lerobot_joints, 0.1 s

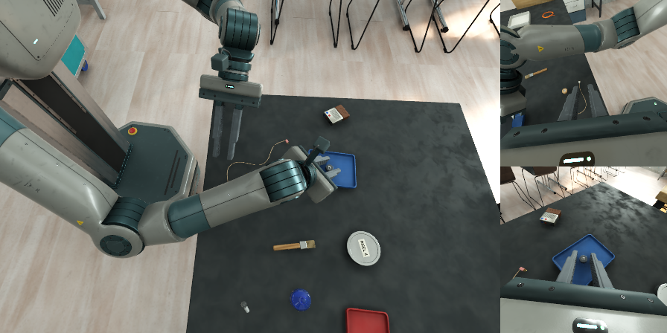R joints 41 22 -27 82 -128 65 -20, 808 -145 842, 55 50 -67, 67 -74 0, 32. L joints 54 10 -58 102 -109 74 -19, 533 -188 927, -5 -71 -70, -100 7 0, 23. Torso joints 691. Camera 620 -457 1466, -3 41 -91, 99 13 2
{"right_j1.pos": 41.2, "right_j2.pos": 21.9, "right_j3.pos": -27.3, "right_j4.pos": 82.1, "right_j5.pos": -128.4, "right_j6.pos": 65.0, "right_j7.pos": -19.6, "right_grip.pos": 25, "left_j1.pos": 54.4, "left_j2.pos": 9.5, "left_j3.pos": -57.9, "left_j4.pos": 101.8, "left_j5.pos": -109.0, "left_j6.pos": 74.3, "left_j7.pos": -18.8, "left_grip.pos": 18, "t1.pos": 691.4}

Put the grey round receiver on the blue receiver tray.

{"right_j1.pos": 41.3, "right_j2.pos": 22.0, "right_j3.pos": -27.2, "right_j4.pos": 82.4, "right_j5.pos": -128.4, "right_j6.pos": 65.2, "right_j7.pos": -19.5, "right_grip.pos": 25, "left_j1.pos": 54.4, "left_j2.pos": 9.5, "left_j3.pos": -57.9, "left_j4.pos": 101.8, "left_j5.pos": -109.0, "left_j6.pos": 74.4, "left_j7.pos": -18.8, "left_grip.pos": 18, "t1.pos": 691.5}
